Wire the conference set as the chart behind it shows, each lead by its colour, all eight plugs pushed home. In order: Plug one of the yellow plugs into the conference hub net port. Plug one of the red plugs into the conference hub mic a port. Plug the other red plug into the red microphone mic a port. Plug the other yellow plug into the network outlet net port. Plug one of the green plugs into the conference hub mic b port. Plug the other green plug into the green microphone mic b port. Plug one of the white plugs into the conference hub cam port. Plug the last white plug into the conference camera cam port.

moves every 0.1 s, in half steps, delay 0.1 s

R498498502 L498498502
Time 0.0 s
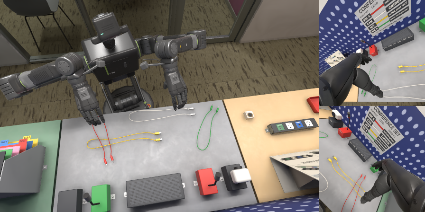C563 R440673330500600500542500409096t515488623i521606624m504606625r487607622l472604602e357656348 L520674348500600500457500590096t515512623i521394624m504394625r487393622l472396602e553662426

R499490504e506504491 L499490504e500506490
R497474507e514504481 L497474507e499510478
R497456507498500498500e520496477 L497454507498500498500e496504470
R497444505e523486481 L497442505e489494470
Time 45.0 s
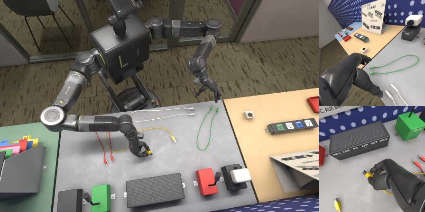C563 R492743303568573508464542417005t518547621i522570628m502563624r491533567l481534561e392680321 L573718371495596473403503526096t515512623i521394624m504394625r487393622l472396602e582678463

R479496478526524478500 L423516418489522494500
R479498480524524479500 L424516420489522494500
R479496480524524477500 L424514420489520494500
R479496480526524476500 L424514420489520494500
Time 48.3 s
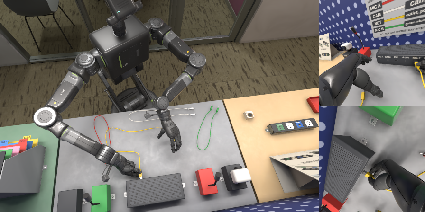C563 R483745274594531489467592478004t518548621i522570628m502564624r491533567l481534561e381687325 L518730309488587453432527568096t515512623i521394624m504394625r487393622l472396602e557690411

R501496496t499504499
Rt499507498
R502496498t499511496
Rt498517493
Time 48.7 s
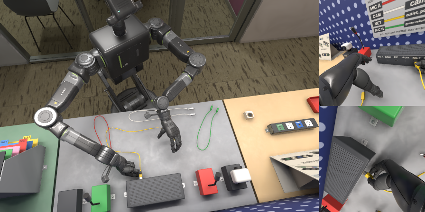C563 R483745274594531489467592478005t518544623i522568628m503561623r491533567l481534561e382687325 L518730309488587453432527568096t515512623i521394624m504394625r487393622l472396602e557690411

Rt498523490m501491496
Rt499527486
hold
R503496495
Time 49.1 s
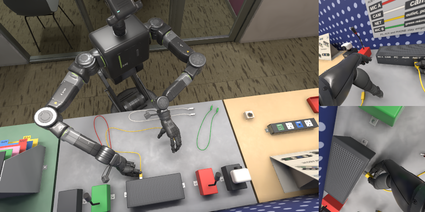C563 R483745274594531489467592478004t517547622i522570628m502562623r491533567l481534561e382687325 L518730309488587453432527568096t515512623i521394624m504394625r487393622l472396602e557690411

R503496493
R500496492
R500494492t502505497
R502494489t504508495
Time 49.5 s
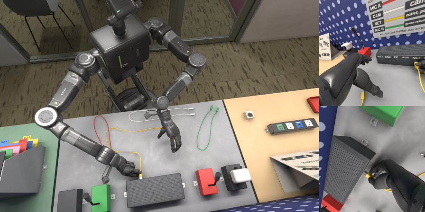C563 R483745274594531489467592479005t515547622i521570628m502563624r491533567l481534561e382687324 L518730309488587453432527568096t515512623i521394624m504394625r487393622l472396602e557690411

Rt505511492
R504494489t505518488m502492496
R502494489t505524485m501493497
R500494490t504529483
